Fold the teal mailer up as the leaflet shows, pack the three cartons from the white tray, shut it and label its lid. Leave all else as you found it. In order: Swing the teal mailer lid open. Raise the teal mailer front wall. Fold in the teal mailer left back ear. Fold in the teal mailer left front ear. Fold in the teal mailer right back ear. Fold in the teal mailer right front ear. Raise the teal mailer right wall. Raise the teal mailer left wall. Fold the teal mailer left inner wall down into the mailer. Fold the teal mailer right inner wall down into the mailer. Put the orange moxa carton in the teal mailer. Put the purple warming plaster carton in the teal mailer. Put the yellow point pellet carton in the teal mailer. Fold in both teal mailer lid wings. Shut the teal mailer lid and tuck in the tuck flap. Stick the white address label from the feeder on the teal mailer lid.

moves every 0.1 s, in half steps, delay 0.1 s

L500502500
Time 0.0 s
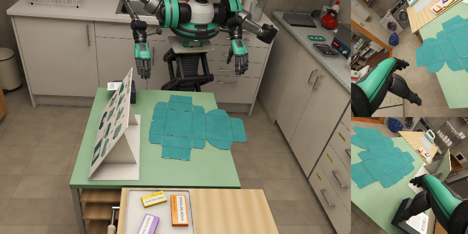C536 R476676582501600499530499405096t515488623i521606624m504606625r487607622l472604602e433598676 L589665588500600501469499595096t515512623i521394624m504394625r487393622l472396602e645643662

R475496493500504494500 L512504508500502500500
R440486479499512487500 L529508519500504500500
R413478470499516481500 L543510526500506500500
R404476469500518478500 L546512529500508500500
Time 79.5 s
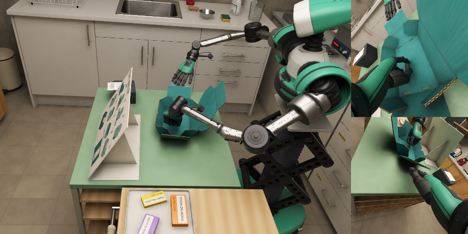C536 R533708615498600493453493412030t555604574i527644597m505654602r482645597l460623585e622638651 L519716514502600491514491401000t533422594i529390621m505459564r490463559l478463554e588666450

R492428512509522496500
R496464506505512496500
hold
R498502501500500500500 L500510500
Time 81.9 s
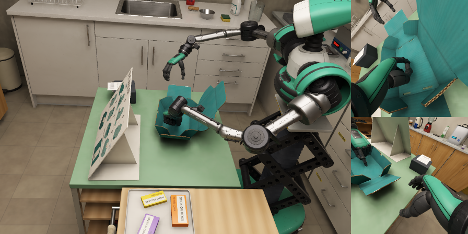C536 R515696605510592461408493461077t515501625i521594625m504594625r487595621l473593608e613636647 L519716514502600492514491401000t533422594i529390622m505459564r490463559l478463554e588666450

R456518466470546484500t500499500
R465528460469546487500
R477542453468544491500
R487536447477534492500
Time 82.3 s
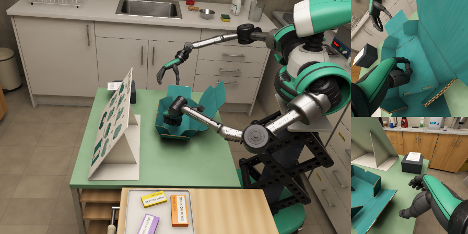C536 R507698597505581442401498489079t515500624i521594625m504594625r487595621l473593608e609640644 L519716514502600492514491401000t533422594i529390622m505459564r490463559l478463554e588666450

R491510445491518488500 Li500502500
R493482449500506485500e470462488
R495466455506500483500
R494460459510498483500
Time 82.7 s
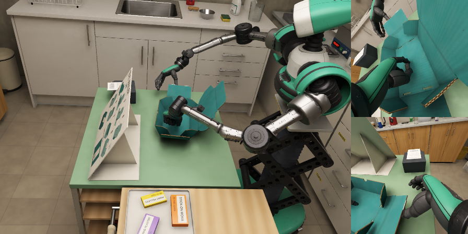C536 R505700585503575434400508505079t515500624i521594625m504594625r487595621l473593608e606639641 L519716514502600492514491401000t533422594i529390621m505459564r490463559l478463554e588666450

R495460455512498482500 Li499503501
R494466453515498483500
R494470448515496483500 Li499504502
R495476444517496483500
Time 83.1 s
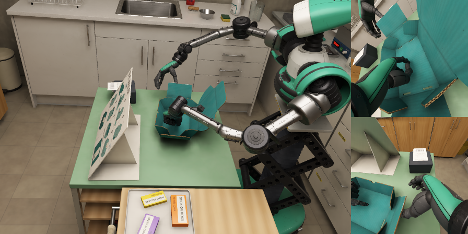C536 R505692576512580442402519505079t514500624i521594625m504594625r487595621l473593608e599630637 L519716514502600491514491401000t533422594i529390621m505459564r490463559l478463554e588666450

R493484440517496483500
R494490436517494483500e456470442 Li499502501
R494492436517494483500t502499500
R496498435514496486500
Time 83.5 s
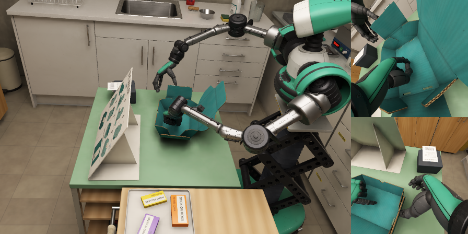C536 R504689564524584452405530504079t514500624i521594625m504594625r487595621l473593608e591624628 L519716514502600491514491401000t533422594i529391621m505459564r490463559l478463554e588666450

R496512437
R496524441
R496534448t502500500
R497544456
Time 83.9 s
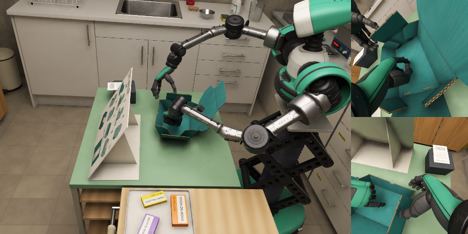C536 R504691552529585456406534505080t515499624i521594625m504594625r487595621l473593608e584623617 L519716514502600491514491401000t533422594i529390621m505459564r490463559l478463554e588666450

R498554462 Li500502501
R499550475t501502500
hold
R499512498
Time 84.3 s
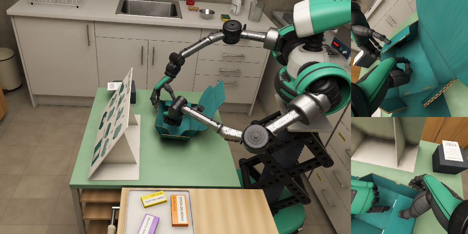C536 R503699546529585456406535504081t516497624i521594625m504594625r487595621l473593608e582628611 L519716514502600492514491401000t533422594i529390622m505459564r490463559l478463554e588666450

Rt500504500
Rt499504501
Rt499505501
R500508500l500503499 Li500502500e492484490
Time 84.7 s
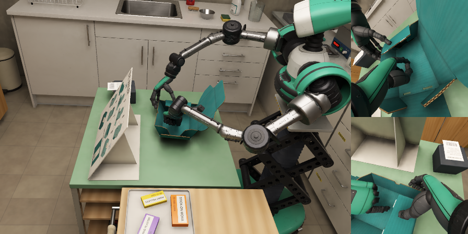C536 R503699546529585456406535504081t516498624i521594625m504594625r487595621l473593608e582628611 L519716514502600491514491401000t533422594i529390622m505459564r490463559l478463554e588666450

Rt499505501 Le486468482
Rt499506501 Le483460479
Rt498506501 Le484458483
Li500502501e483458485
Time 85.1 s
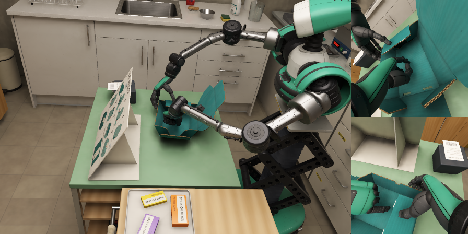C536 R504699545529585456406535504080t516498624i521594625m504594625r487595621l473596607e582628611 L519716514501600491514491401000t533422594i529390621m505459564r490463559l478463554e586661447

Li500503501e485458489
Rt498506500 L501510497e486458491
L498478484497502499500e490454480
Rt498506500e499494498 L494428464502504499500e499452464
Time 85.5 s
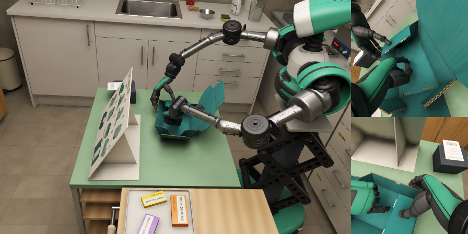C536 R504699545529585456406535505080t516499624i521594625m504594625r487595621l473596607e582628611 L519716514502600491514491401000t533422594i529391621m505459564r490463559l478463554e583652445

Rt498507501 L490386444507506501500i500499500
L492378426509508501500
Rt498508501 L495388412508508499500i500498500
Rt498508501 L497398400508508499500i500499500
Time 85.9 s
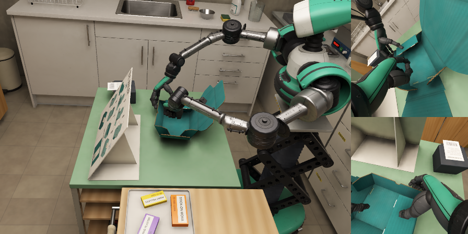C536 R504699545529585456406535505080t515499624i521594625m504594625r487595621l473596607e581627611 L517694502500600496510496401000t533422594i529391622m505459564r490463559l478463554e585643436

L502424385508506499500e532468446
L510452369508504499500
L519482359508502499500
L526500354508502499500
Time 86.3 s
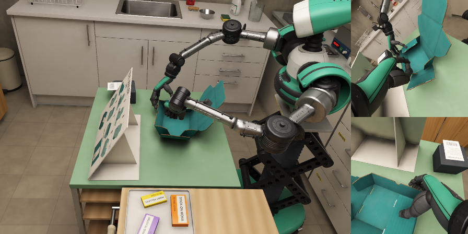C536 R504699545529585456406535505080t515499624i521594625m504594625r487595621l473596607e581627611 L519680478500600502506502400000t533422594i529390622m505459564r490463559l478463554e592637424

Rt498508500 L550520377508500499500
L585536410510500498500
L615550448508500499500e611484432
Rt499509501 L629554477508500499500e616468441
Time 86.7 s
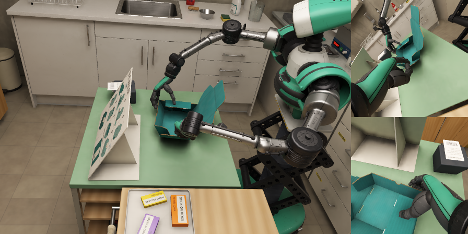C536 R503699545529585456406535505080t515499624i521594625m504594625r487595621l473596607e581627611 L532684456499600508506508401000t533422594i529390622m505459564r490463559l478463554e607638412

Rt499509501 L635556498508500499500
Rt499509501 L634556507510500498500
L620554536513492499500
L593548577515478500500
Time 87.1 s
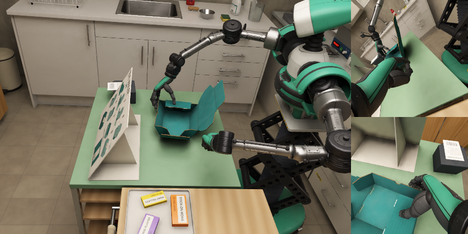C536 R504699545529585456406535505079t515500624i521594625m504594625r487595621l473596607e581627611 L559695456499599514506514401000t533422594i529390622m505459564r490463559l478463554e631630402

L569542613515468500500
L549536629514462503500
L534528618512466504500
L520518589512474502500
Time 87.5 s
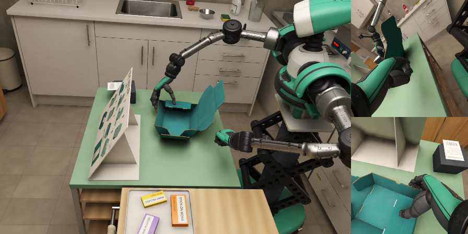C536 R504699545529585456406535505079t515500624i521594625m504594625r487595621l473596607e581627611 L572703478493597522528523407000t533422594i529390622m505459564r490463559l478463554e639625401

L513514566509482501500
L510514558507484501500
L510514556506484504500
Rt499509501 L508512548506484504500
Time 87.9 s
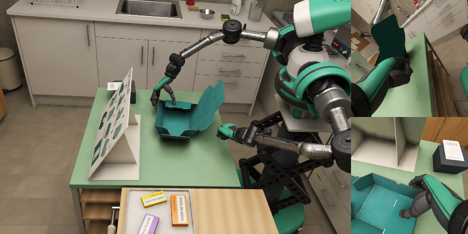C536 R504699545529585456406535505079t515499624i521594625m504594625r487595621l473596607e581627611 L575706492489596525540528413000t533422594i529390622m505459564r490463559l478463554e636629401

L504508537506486504500
L502510527503486503500
L501510525503486503500
L500510526503488503500
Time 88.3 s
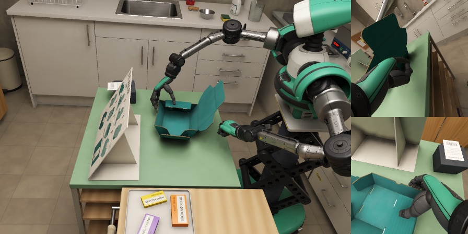C536 R504699545529585456406535505079t515500624i521594625m504594625r487595621l473596607e581627611 L575707499484595527548531418000t533422594i529390622m505459564r490463559l478463554e634633402

L498508527503488503500e487524505
L500508526503486503500e488526507
L498510533504484505500
L501518556507474508500
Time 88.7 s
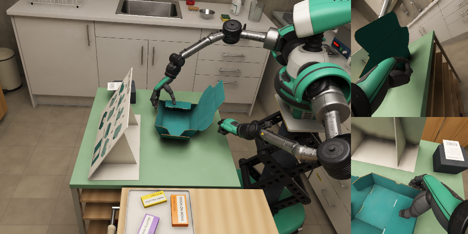C536 R504699545529585456406535505079t515500624i521594625m504594625r487595621l473596607e581627611 L575709505479594527554534423000t533422594i529390622m505459564r490463559l478463554e631638403

L500522580511462511500
L500520597513452512500
L498518604513450512500e504662597
L492520604512448515500e511658625
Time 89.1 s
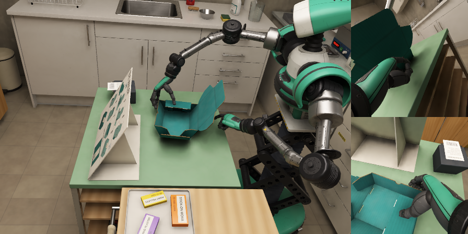C536 R504699545529585456406535505079t515500625i521594625m504594625r487595621l473596607e581627611 L575713522466590527570544443000t533422594i529390622m505459564r490463559l478463554e629660411

L483524604509448516500e518642648
L472528602506448515500e520620664
L462528599504448516500e515592673
Rt499508500 L455532598504448516500e507564680
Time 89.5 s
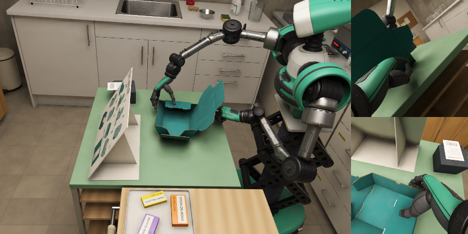C536 R504699545529585456406535505078t515500625i521594625m504594625r487595621l473596607e581627611 L570717542449584517580554474000t533422594i529390622m505459564r490463559l478463554e632689439

L452530596503450514500e498538679
L465520570502464510500
Rt499507500
hold
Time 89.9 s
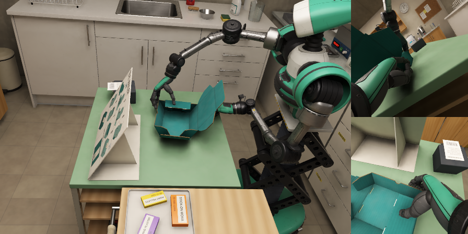C536 R504699545529585456406535505078t516501624i521594625m504594625r487595621l473596607e581627611 L562721556439579503579561498000t533422594i529390622m505459564r490463559l478463554e633698472

L499504498
Rt498507501 L498504501
Rt498506501 L482506503
L463506504
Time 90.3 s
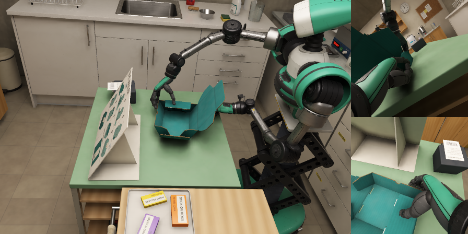C536 R504699545529585456406535505078t515501624i521594625m504594625r487595621l473596607e581627611 L561721557439579502579561499000t533422594i529390622m505459564r490463559l478463554e632698473

L451506500500498500500
Rt498505500 L450504494
R505506502503498501500 L461502494500500500500
R510506503 L475500497
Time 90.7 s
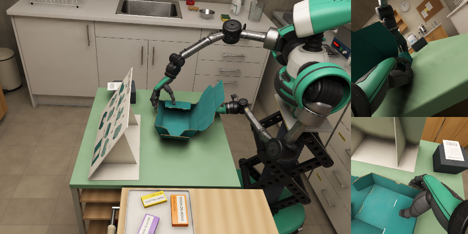C536 R504699545529585456406535505078t515501625i521594625m504594625r487595621l473596607e581627611 L553722557439579501579561500000t533422594i529390622m505459564r490463559l478463554e629697475

R514508503503498501500 L485500500
R517508504503496501500t498502500l500499500 L487500501
R517508504503496501500 L487502501
R517508504503496501500t497501500 L485502500
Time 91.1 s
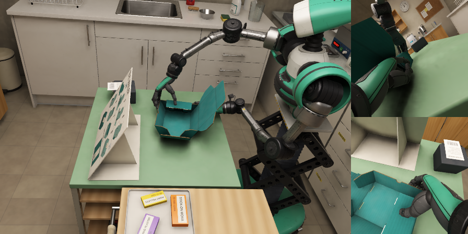C536 R506699546530585458406535503075t516503625i521594625m504594625r487595621l473595607e582626612 L548722556439579501579561499000t533422594i529391622m505459564r490463559l478463554e627697475

R517510504t496500500l499499501 L484502498
R517508504503498501500t496499500 L484500498
R519508503504496500500t496499500 L485500500
R519508503t497498500 L483500500
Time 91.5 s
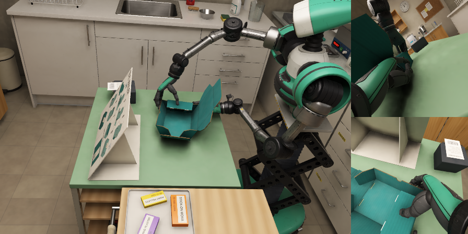C536 R509700546530586460406534502077t514502625i521595625m504594625r487595621l473596606e583625614 L546722556438579501579562499000t533422594i529391622m505460563r490463559l478463554e626696476

R518508502502498499500 L482502498
R516508502502498499500t499499500 L482504498m500500502
R512506502
Rt500499500 L496502500m500499502
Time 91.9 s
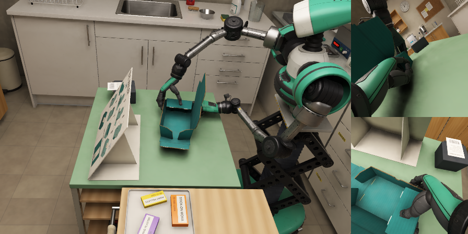C536 R512700546532587462406534501079t513500624i521594625m504595625r487595621l472594607e583624615 L543722556438579501579562499000t533422594i529390622m505460563r490463559l478463554e624696476

Rl500501500 L497502499
Rt501500500
Rr500499500 Lm500499502
Rm499498501
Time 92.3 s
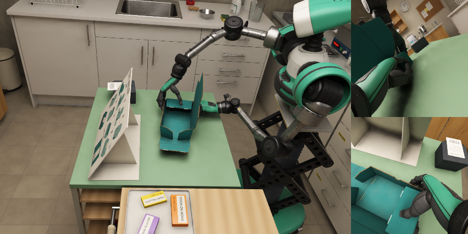C536 R512700546532587462406534501080t514500624i521594625m504595625r487595621l472594607e584624616 L543722556438579501579562499000t533422594i529390622m505460563r490463559l478463554e624696476

R504510500504498500500l500502499 L497502499
R504520499513492501500i500498500
R503532497524486501500m500497500
R504536499529484503500 Lm500498502
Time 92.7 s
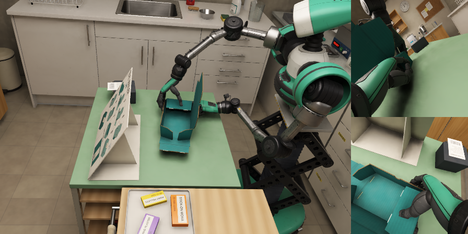C536 R512702546532589468406534499080t515500624i521594625m503595626r487595621l473594607e583624614 L543722556438579501579562499000t533422594i529390622m505460564r490463559l478463554e624696476

R503534503533486506500e486484460
R506528509535488512500i499499501l499502499
R507522512536488516500
R506516515537490518500e495482476 Lm500500501
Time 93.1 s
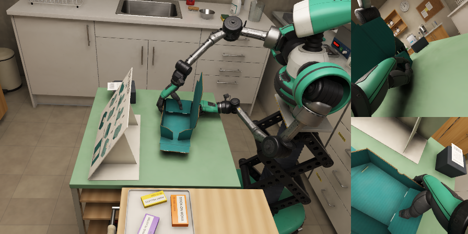C536 R512708548529596492404528498080t515499624i521594625m504594625r487594621l473593608e580621606 L542722556438579501579562499000t533422594i529390622m505459565r490463559l478463554e624696476

R507510517536494520500i500498500l500502499e497494486
R507506517533496523500e499504498
R507506519527496524500i500498500e501500504
R506506521517498515500m500501500 L499502498
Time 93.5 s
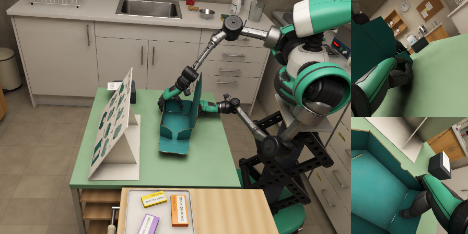C536 R513709551514598516401515499079t516499624i521594625m504592626r487594621l473592608e579620603 L542722556438579501579562499000t533422594i529390622m505459565r490463559l478463554e624696476

R506506526 L498502494m501500500
R505508528t496502500 L497502493i499499499
R506508526500498500500t494502500 L497502493
R505508517t491502500i501498501 L496502491m500500499
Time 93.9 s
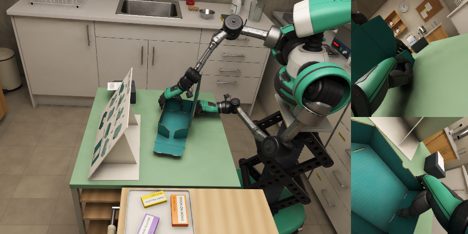C536 R513709555510597520401510500080t521499625i521594625m504593626r487594621l473592608e580619604 L543722556438579501579562498000t533422594i532392622m506459565r490463559l478463554e624696476

Rt489502500
Rt488502500 L494502490i496498500m499501500
Rt486503499i500496500
Rt491503500i500498501r500497500l499501500 Li495497499
Rt493507501i499497501m500498500r500495500l499499500 Li494496499
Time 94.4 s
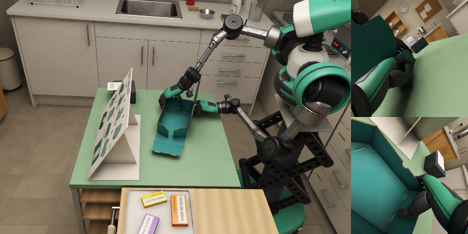C536 R513709556511597520401511500080t521499625i521595625m504593626r487594621l473592608e580619606 L543722556438578501578562498000t533422594i533393622m505460564r490463559l478463554e624696475

Rt494507501 Lm500499500
Rt494508501 Li493495499
Rt493507501i500495501 Li492495499
Rt493506500 Li492495498
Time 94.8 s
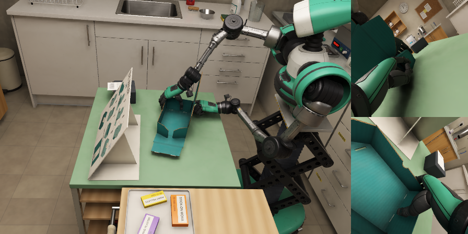C536 R513709556511597520401511500078t522501625i521596626m504592626r488590621l473591608e580619606 L543722556438578501578562497000t533422594i533392622m505460564r490463559l478463554e624696475

Rt493504500 Li491495498
Rt493504500 Li491495498
R504508509t493501500i500497500 L494502491i491495498
R505508513t493499500i500498500m500501500 Li491496498
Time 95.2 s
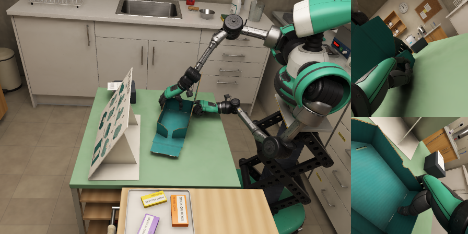C536 R513709556511597520401511500074t523505625i521595626m504592626r488589621l473591608e580619606 L543722556438579501579562497000t533422594i530391622m505460564r490463559l478463554e624696475

R504510516t492498500i500499500 L494502490i491496498
R505510517t492497499
R505510517t491497499i500499500 Li491495498
R506512519 L491502488
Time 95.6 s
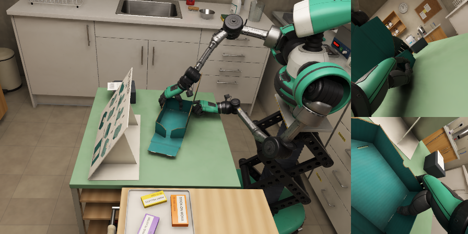C536 R513709557510597520401510500075t524504625i521596625m504592626r488589621l473591608e580619606 L543722556438579502579562497000t533422594i529391621m505460564r490463559l478463554e624696475

R507512519t490497500e505510517 L491502488
Rt490496500m500501500 Lm500501500
Li490494498
hold
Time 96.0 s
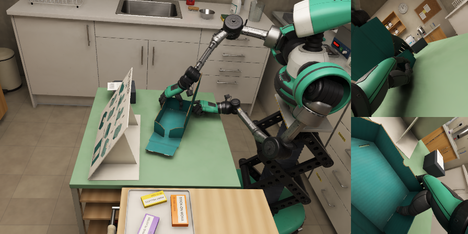C536 R513710558510598520401510500075t526505625i521597625m504592626r488589621l473591608e581620608 L543722556438579502578562497000t533422594i530391622m505460564r490463559l478463554e624696475

Ri499498501 Li490494497
Lm500499500
hold
Ri500497501 Li490493497
hold
R507510512t492495500 Li489493497
R508508514m500501500r500502500l500502500 L491502488
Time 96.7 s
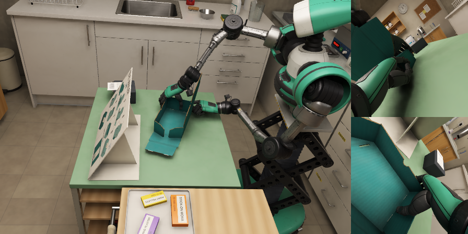C536 R513710558510598520401510500077t526504625i521599625m504593626r488589621l473591608e581620608 L543722556438579502578562496000t533422594i529391621m505460564r490463559l478463554e624696475

R508506514t492494500m500502500r500505500l500505499 L489502487
R510504513t488493499m500502500r500507500l500505498
R510502513t486492499m500502500 L487502488i489493497
R512502515t484490498i500496501r500502500 L486502486e492498501
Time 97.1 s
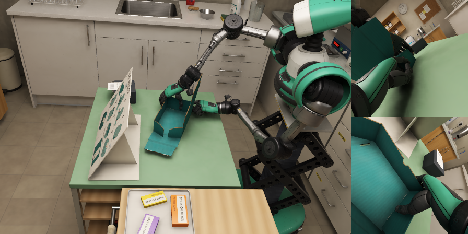C536 R514709559510598520401510500076t529506625i521599625m504595626r487595621l473594607e581620609 L543722556438578502578562496000t533422594i529391621m505460564r490463559l478463554e624696474

R512504515t482488498i500495501 Le491498499
Rt480487497i499494501
R510508513t478485497i499493501
Rt476484496 Li488494497
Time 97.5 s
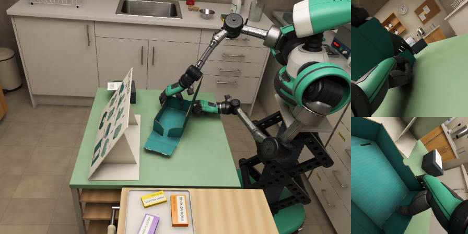C536 R514708559509598520400510500077t528505625i521598625m504596626r487596621l473594607e581619610 L543722556438578503578563496000t533422594i530390621m505460563r490463559l478463554e623695474

Rt474484496
Rt472483495i500495502 Lm500500502
Rt473482494
Rt471482493 Li487494498m500499502
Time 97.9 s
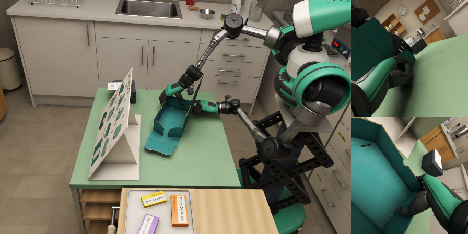C536 R514708559509598519400509501078t526503625i520596625m504596626r487596621l473595607e581619610 L543722556437578503578563495000t533422594i530390621m505460563r490463559l478463554e623695474

Rt470482492
Rt470482492 Li487495498
Rt470482491i501495500
Rt470482491i501496500 Li486495497
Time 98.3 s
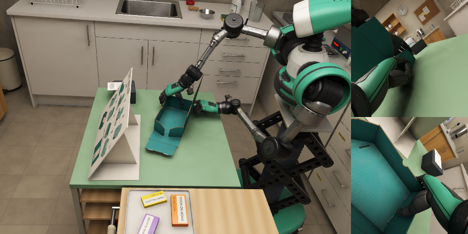C536 R514708559509598519400509502080t523501625i520595626m504596626r487596621l473595607e581619609 L543721557437578503578563495000t533422594i530389621m505460564r490463559l478463554e623695474

Rt482491497i501500500r500497500l499500500
Rt491501500m500499500r500495500l500498501
R505508507t493507500i500497501m500497500 L489504487
R496508491t492512500i499492502m500496500 L497502499
